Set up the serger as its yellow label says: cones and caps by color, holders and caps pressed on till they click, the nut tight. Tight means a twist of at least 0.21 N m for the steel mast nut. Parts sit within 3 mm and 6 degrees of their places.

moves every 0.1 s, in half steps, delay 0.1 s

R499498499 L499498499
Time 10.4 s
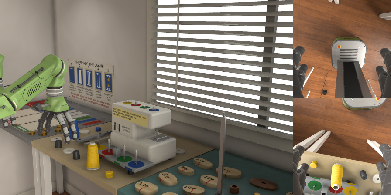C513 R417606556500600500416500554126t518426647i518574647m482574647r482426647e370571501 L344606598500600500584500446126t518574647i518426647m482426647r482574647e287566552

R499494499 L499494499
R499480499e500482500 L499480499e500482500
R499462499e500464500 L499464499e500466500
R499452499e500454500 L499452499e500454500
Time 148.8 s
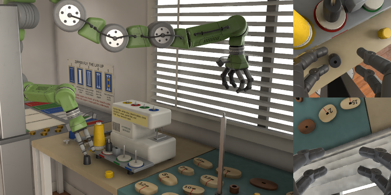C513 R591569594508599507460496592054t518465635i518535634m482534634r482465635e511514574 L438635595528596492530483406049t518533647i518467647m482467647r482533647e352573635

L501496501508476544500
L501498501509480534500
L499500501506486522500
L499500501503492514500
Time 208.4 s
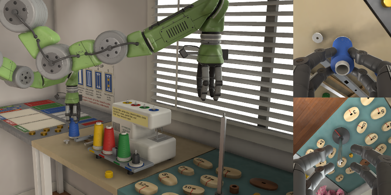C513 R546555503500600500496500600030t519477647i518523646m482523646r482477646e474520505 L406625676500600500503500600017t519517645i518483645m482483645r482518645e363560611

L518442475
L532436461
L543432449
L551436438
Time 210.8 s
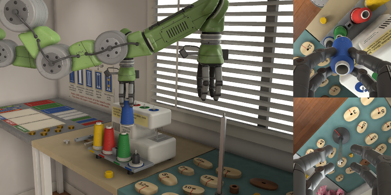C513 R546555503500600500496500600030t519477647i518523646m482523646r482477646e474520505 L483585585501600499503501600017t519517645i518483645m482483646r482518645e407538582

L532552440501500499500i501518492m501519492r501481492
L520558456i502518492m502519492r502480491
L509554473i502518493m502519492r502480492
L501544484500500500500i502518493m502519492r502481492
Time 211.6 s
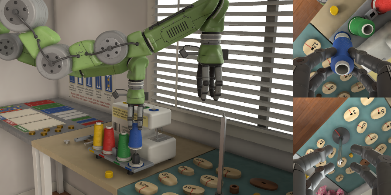C513 R546555503500600500496500600030t519477647i518523646m482523646r482477646e474520505 L489602573500600500503500600017t519517645i518483645m482483646r482518645e412539576

Li502518493m502519492r502481492
Li502518493m502519492r502481492
Li502518492m502519492r502481492
L496500502i502518492m502519492r502480491
L496504502i502518492m502519492r502480491
L496508502i502518493m502519492r502481492
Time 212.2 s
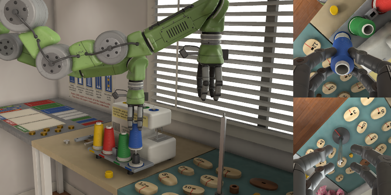C513 R546555503500600500496500600030t519477647i518523646m482523646r482477646e474520505 L489602573500600500503500600017t519517645i518483645m482483646r482518645e412539576

L496512502i502518493m502519492r502481492
L494520500t498488495i502518493m502519492r502481492
L494524500i502518492m502519492r502480491
L494524500i502518492m502519492r502480491
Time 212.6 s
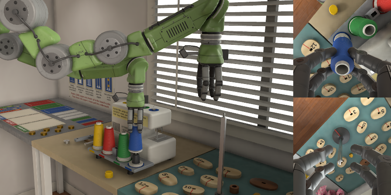C513 R546555503500600500496500600030t519477647i518523646m482523646r482477646e474520505 L489606573500600500503500600018t519517645i518483645m482483646r482518645e412540576

L496524502i502518493m502519492r502481492
L497522500i502518493m502519492r502481492
L496522502i502518493m502519492r502481492
L494522500i502518493m502519492r502480492
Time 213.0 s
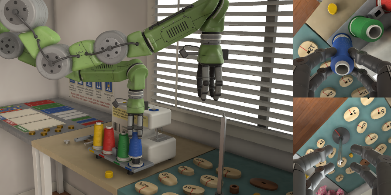C513 R546555503500600500496500600030t519477647i518523646m482523646r482477646e474520505 L489612573500600500503500600018t519517645i518483645m482483646r482518645e412540576

L494520500i502518492m502519492r502480491
L494516500i503518492m503519492r502480491
L494510500i503518492m503519492r503481491
L496504502501500499500i503518493m503519492r503481492
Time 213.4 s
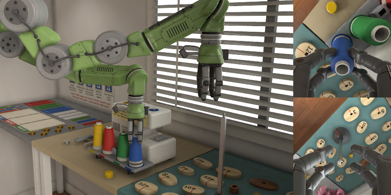C513 R546555503500600500496500600030t519477647i518523646m482523646r482477646e474520505 L489617573500600500503500600018t519517645i518483645m482483646r482518645e413540576

L496502502i503518493m503519492r503481492
Li503518493m503519492r503481492
Li503518493m503519492r503481492
Li503518493m503519492r503481492
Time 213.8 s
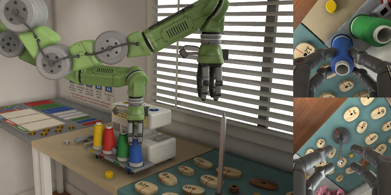C513 R546555503500600500496500600030t519477647i518523646m482523646r482477646e474520505 L490618573500600500503500600018t519517645i518483645m482483646r482518645e413540576

Li503518493m503519492r503481492
Li503518493m503519492r503481492
Li503518493m503519492r503481492
L493496502i503518493m503519492r503481492
Li503518493m503519492r503481492
Li503518493m503519492r503481492
Li503518493m503519492r503481492
Li503518493m503519492r503481492
Li503518493m503519492r503481492
Lt499494498i502509497m502510497r502490497
L496494502t501500500i500501500m500501500r500499500
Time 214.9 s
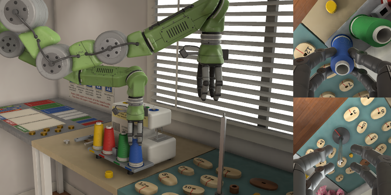C513 R546555503500600500496500600030t519477647i518523646m482523646r482477646e474520505 L489618573501600500503500600018t519517645i518483645m482482646r482518645e412541576

Lt500501500i500499500m500499500r500501500
Lt500502500i500498500m500498500r500501500
L494494500t499502500i500498500m500498500r500502500
Lt499502500i500498500m500498500r500502500
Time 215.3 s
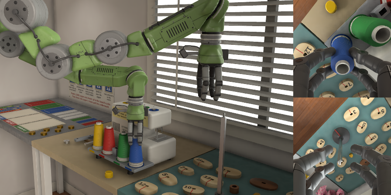C513 R546555503500600500496500600030t519477647i518523646m482523646r482477646e474520505 L489617574500600500503500600023t519519646i518480646m482480646r482520646e412541576

L494490500t499509500i500491500m500491500r500509500
L494484500m500491500
L492472500m500493500
L487458502499504499500
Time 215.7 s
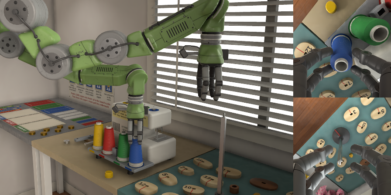C513 R546555503500600500496500600030t519477647i518523646m482523646r482477646e474520505 L489615574500600500503500600038t518527646i518473646m482472646r482527646e411542576

L473448513500512500500t500501501i500498501r500501501
L454446525501520499500
L433452539501530499500
L417464556501540501500
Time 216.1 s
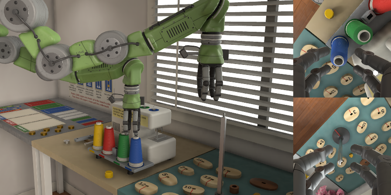C513 R546555503500600500496500600030t519477647i518523646m482523646r482477646e474520505 L483604577502600500514499599043t518529647i518470647m482471646r482529647e402549579

L411476570501546501500
L413486577501548501500
L417494584501548501500
L419498588503548503500
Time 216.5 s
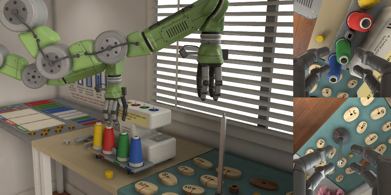C513 R546555503500600500496500600030t519477647i518523646m482523646r482477646e474520505 L465599593503600500546498589043t518529647i518470647m482471646r482529647e386555585

L422504591504550501500
L426510592504552501500
L429518595503554503500
L433526597503556503500
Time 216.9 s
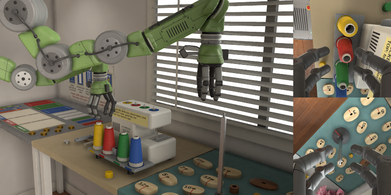C513 R546555503500600500496500600030t519477647i518523646m482523646r482477646e474520505 L449600612504600501576497565043t518529647i518470647m482471646r482529647e374557590

L439536594501556501500
L446544592503558503500
L455552582503556503500
L465556569502552504500
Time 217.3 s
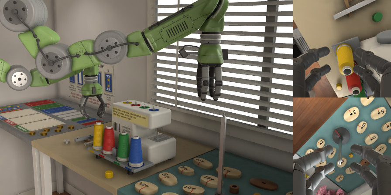C513 R546555503500600500496500600030t519477647i518523646m482523646r482477646e474520505 L437609633502600500596498527043t518529647i518470647m482471646r482529647e368559595

L475552553501544501500
L481544540501534501500
L487532526501524501500
L492520514501514501500
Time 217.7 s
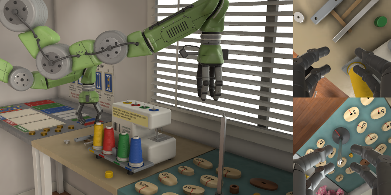C513 R546555503500600500496500600030t519477647i518523646m482523646r482477646e474520505 L432620643500600500600500497043t518529647i518470647m482471646r482529647e369560599

L495510509501508499500
hold
Le504488501
hold
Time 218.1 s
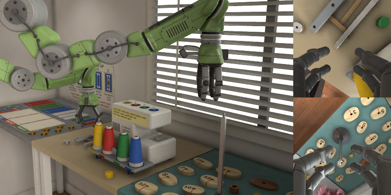C513 R546555503500600500496500600030t519477647i518523646m482523646r482477646e474520505 L431622645501600500600499492043t518529647i518470647m482471646r482529647e368560599

hold
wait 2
L497500500
L499500499
L499500499
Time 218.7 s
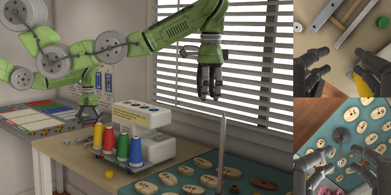C513 R546555503500600500496500600030t519477647i518523646m482523646r482477646e474520505 L432622645501600500600499492043t518529647i518470647m482471646r482529647e369560599

hold
hold
hold
B507506500
B518516500
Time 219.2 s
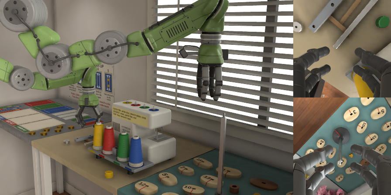C513 R546555503500600500496500600030t519477647i518523646m482523646r482477646e474520506 L432622645501600501600499492043t518529647i518470647m482471646r482529647e369560600

B530526500
B537532501
B539534502
B535530502
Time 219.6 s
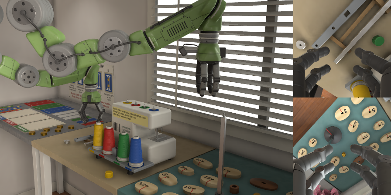C513 R548554524500600500496500600030t519477647i518523646m482523646r482477646e476520526 L433622666501600500600499492043t518529647i518470647m482471646r482529647e370560620

B527523501
B514512500
hold
hold
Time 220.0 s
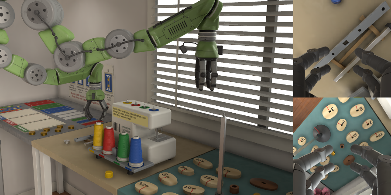C513 R549554536500600499495501600030t519477647i518523646m482523646r482477646e477520536 L434623677501600499600499493043t518529647i518470647m482471646r482529647e371560629

hold
hold
hold
hold
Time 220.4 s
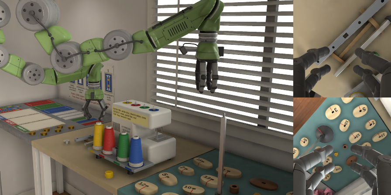C513 R549555532500600500496500600030t519477647i518523646m482523646r482477646e477520535 L434622674501600501600499493043t518529647i518470647m482471646r482529647e371560629

hold
hold
hold
R494498492 L498496493500502500500t500499500i500501500r500499500
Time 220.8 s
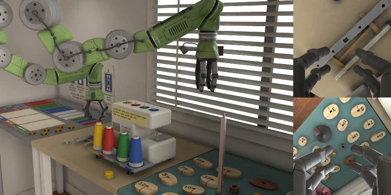C513 R549555534500600500495500600030t519477647i518523646m482523646r482477646e477520536 L434622675501600500600499493043t518529647i518470647m482471646r482529647e371560629

L508502497500510500500t500494500i500506500m500504501r500494500
L523508500500522500500
L538512498500536500500t500495500i500506500m500505500r500494500
L549514495500548500500i500502499m500502499r500498499
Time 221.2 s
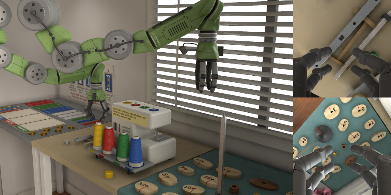C513 R549555534500600500496500600030t519477647i518523646m482523646r482477646e477520536 L439624674500600500597500477032t518523647i518476647m482474647r482524647e375558630

L554516490500554500500t500494498i500508497m500509497r500491497
L552520489501554499500t500499500i500501500m500502500r500499500
L544524489501546499500t500501500
L530528492501536499500
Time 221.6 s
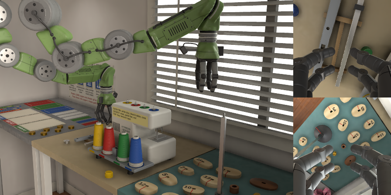C513 R549555534500600500495500600030t519477647i518523646m482523646r482477646e477520536 L451629672499600500581501442026t518521646i518479646m482478646r482521646e385555633

L516526498501524499500
L506518500499512499500r500501500
L500508500499506499500
hold
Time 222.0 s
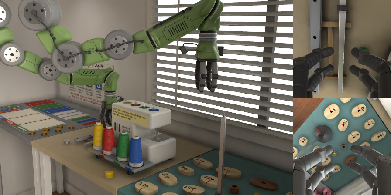C513 R549555534500600500496500600030t519477647i518523646m482523646r482477646e477520536 L454633672500600500573500432029t518523647i518478647m482477646r482522647e388555634

hold
hold
hold
hold
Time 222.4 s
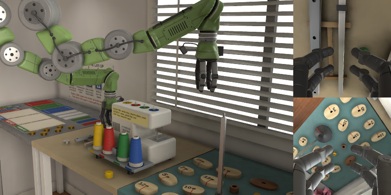C513 R549555533500600500496500600030t519477647i518523646m482523646r482477646e477520536 L453633672500600500573500432029t518523647i518478647m482477646r482522647e388555634

L497498503
hold
hold
hold
L497508503
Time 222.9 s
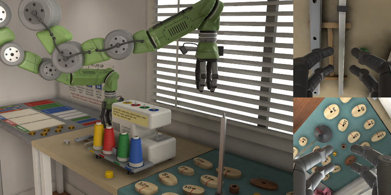C513 R549555534500600500496500600030t519477647i518523646m482523646r482477646e477520536 L454633672500600500573500432029t518523647i518478647m482477646r482522647e388555634

L499520507501498499500
L497534506
L497542503
L497540500
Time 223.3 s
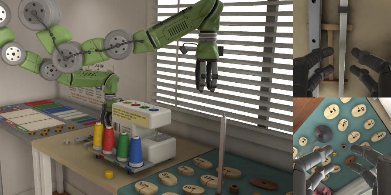C513 R549555534500600500496500600030t519477647i518523646m482523646r482477646e477520536 L454639673500600500574500433029t518523647i518478647m482477646r482522647e389556635

L497534500
L497524500
L497514500
hold
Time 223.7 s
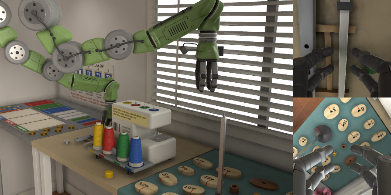C513 R549555534500600500496500600030t519477647i518523646m482523646r482477646e477520536 L454646674500600500574500433029t518523647i518478647m482477647r482522647e391556636

hold
hold
L496500499t500495500i500505500m500505500r500495500
L496502499497502500500
L496504499t500495500i500505500m500505500r500495500
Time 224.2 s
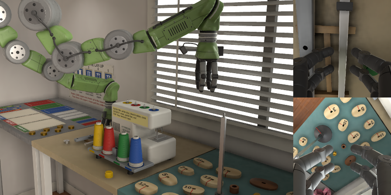C513 R549555534500600500496500600030t519477647i518523646m482523646r482477646e477520536 L454646673500600500574500432025t518520647i518479647m482479647r482521647e391556637

L497502500500500500500t500495500i500505500m500505500r500495500
Lt500495500i500505500m500505500r500495500
Lt500495500i500505500m500505500r500495500
Lt500495500i500505500m500505500r500495500
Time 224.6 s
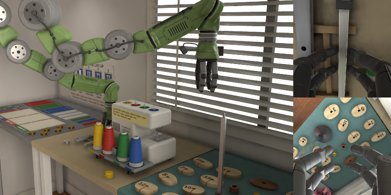C513 R549555534500600500496500600030t519477647i518523646m482523646r482477646e477520536 L454647673500600500573500432013t518514647i518485647m482485647r482515647e391556637

Lt500495498i500509497m500508497r500492497
L497496500t500483491i500526486m500525487r500475487
L497490500t500472483i500540473m500539474r500461474
L497482500t500470481i500542469m500542470r500458470
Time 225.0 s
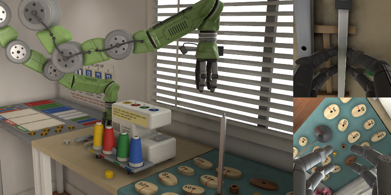C513 R549555534500600500496500600030t519477647i518523646m482523646r482477646e477520536 L454646673500600500573500432008t518512646i518488646m482488646r482512646e391556637

L496476499m500541471
L494464497501500499500
L493450493503500497500r500460471
L487436479505500491500
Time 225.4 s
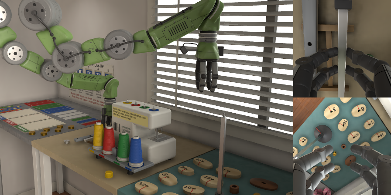C513 R549555534500600500496500600030t519477647i518523646m482523646r482477646e477520536 L453639673501600501573500432007t518511645i518488646m482488646r482511646e387557634

L482424466510500487500
L476416450515500481500
L473412438519498477500
L472416428522498474500
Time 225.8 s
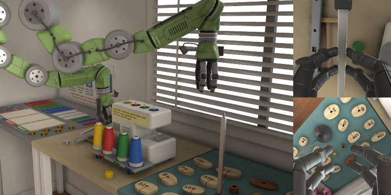C513 R549555534500600500496500600030t519477647i518523646m482523646r482477646e477520536 L449621663515598512574497432007t518511645i518488646m482488646r482511645e370562622

L473420424522500474500
L478424418523500473500
L484428415525498471500
L491434411526500470500
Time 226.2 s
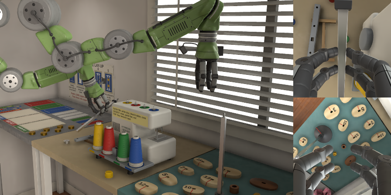C513 R549555533500600500496500600030t519477647i518523646m482523646r482477646e477520536 L445604646535589530573494432007t518511645i518488646m482488646r482511645e350564610

L499440405528500468500
L508448402530500468500
L516456399532500467500
L526462398532500467500
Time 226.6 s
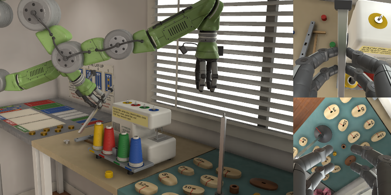C513 R549555534500600500496500600030t519477647i518523646m482523646r482477646e477520536 L448592626554569548572493431007t518511645i518488646m482488646r482511645e340566610

L533468399533502465500
L543478403537502464500
R497498500 L548488410540502464500
L546498425542502465500
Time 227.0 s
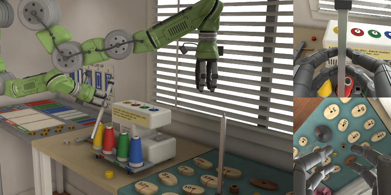C513 R549555534500600500496500600030t519477647i518523646m482523646r482477646e477520536 L457586605568537563570494429007t518511645i518488646m482488646r482511645e349569606

L543508444539502468500
L532516464533500474500
L521520478526500481500
L513516490518502487500
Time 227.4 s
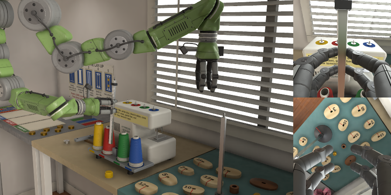C513 R549555533500600500496500600030t519477647i518523646m482523646r482477646e477520536 L466588596572506569569499428007t518511645i518488646m482488646r482511645e359571598

L506510497510502493500
L500506500
L497500500501500499500
hold
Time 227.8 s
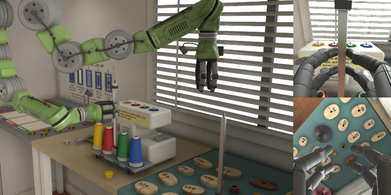C513 R549555534500600500495500600030t519477647i518523646m482523646r482477646e477520536 L467590596573500569569500427007t518511645i518488646m482488646r482511645e360571597

hold
L497500500
L497502500
L499506501
L499508501
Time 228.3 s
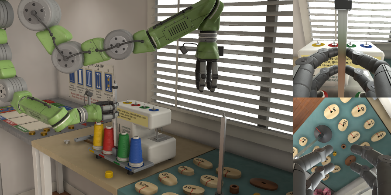C513 R549555534500600500496500600030t519477647i518523646m482523646r482477646e477520536 L467590595573500569569500427007t518511645i518488646m482488646r482511645e361571597

L497508500
L497508500
L497510500
L497510500
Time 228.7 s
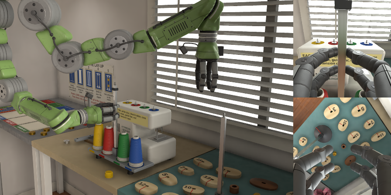C513 R549555534500600500496500600030t519477647i518523646m482523646r482477646e477520536 L467592596573500569569500427007t518511645i518488646m482488646r482511645e361572596

L497508500
L497508500
L497508500
L497508500
